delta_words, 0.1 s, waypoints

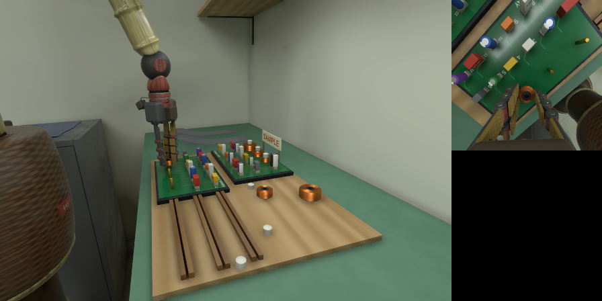R -197 257 734, 0 100 0, -43 0 -90, 29. Camera 325, -1 31 95, 100 4 0

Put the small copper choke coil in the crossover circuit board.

R down 11 tipaway 0 close 17
